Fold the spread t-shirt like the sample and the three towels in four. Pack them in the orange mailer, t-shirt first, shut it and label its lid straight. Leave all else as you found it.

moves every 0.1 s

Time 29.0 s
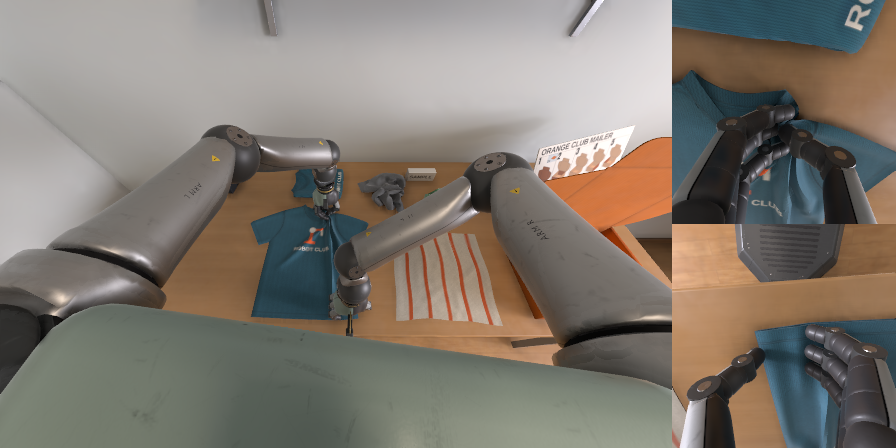C557 R511681289500600500400500500042t500471644i523531646m500530646r477530646e566569314 L492681379500600500600500500000t500503641i523501642m500488646r477501643e453567329 E507557

R502500499t500501501i500496501m500496501r500496501
R502500499t500499502i500496501m500496501r500496501
R502500499t500501501
R503500499t500503501i500495500m500495500r500495500 Li500505498
R503500499t500503500i500495500m500496500r500496500
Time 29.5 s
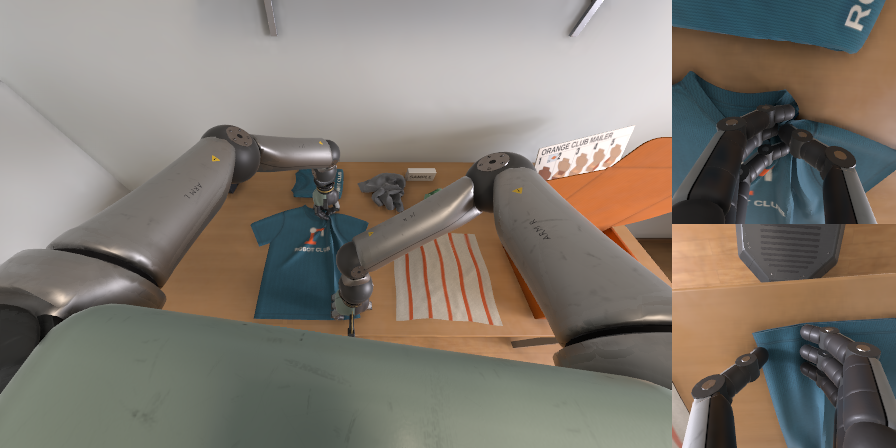C557 R512681289500600500400500500033t500474645i523526647m500525647r477525647e568569314 L492681379500600500600500500000t500503641i523501642m500488646r477501643e453567329 E507557

R503500499t500510497i500495498m500494498r500494498
R503500499t500521492i500489497m500489497r500489497
Rt500527487i500485495m500485495r500485495
R501500500t500520491i500488497
Rt500509497i500493499m500493499r500493499
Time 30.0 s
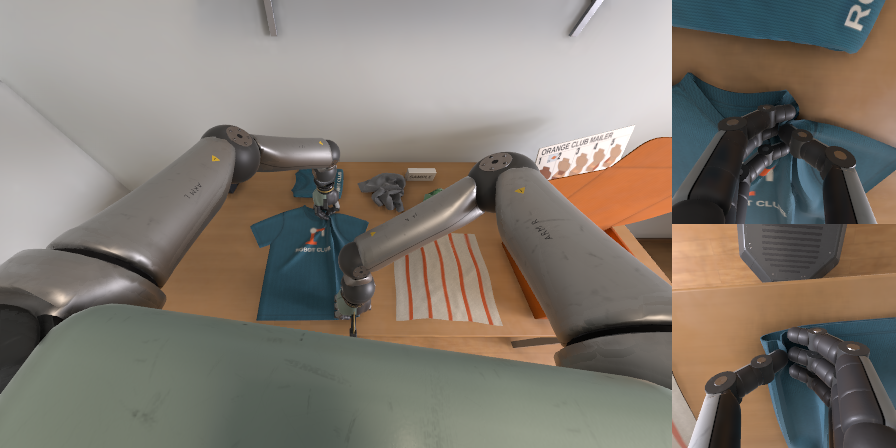C557 R513681289500600500400500500000t500498636i523511643m500511643r477510643e568569313 L492681378500600500600500500000t500503641i523502642m500488646r477501642e453567329 E507557

Rt500498504i500499502m500498501r500499502
Rt500493506i500503502m500500501r500502502
Rt500492506i500503502m500500501r500503502
Rt500493505
Rt500494503i500502501
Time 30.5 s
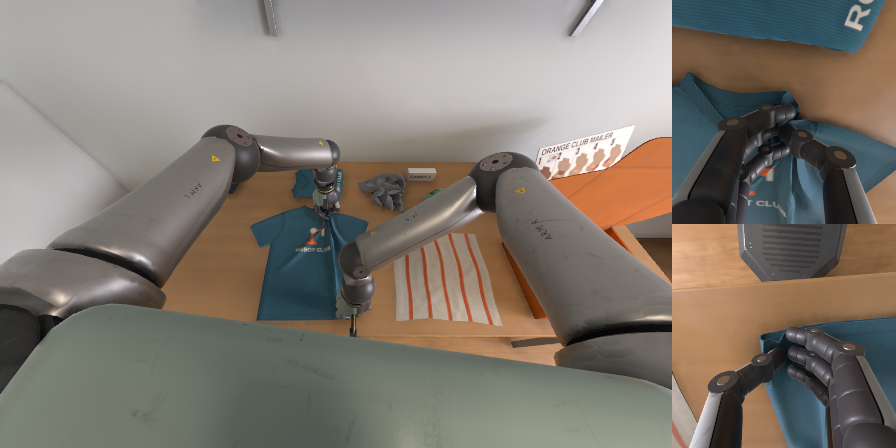C557 R513681289500600500400500500001t500493642i523512645m500511645r477510645e568569313 L492681378500600500600500500000t500503641i523502642m500488646r477501642e453567329 E507557

Rt500496502m500500501r500501501
Rt500497501i500501501r500501501
Rt500497501i500501501m500501501
R500499499i500501501r500501501
R500497499t500496502i500502501m500502501r500502501
R500493499t500497501
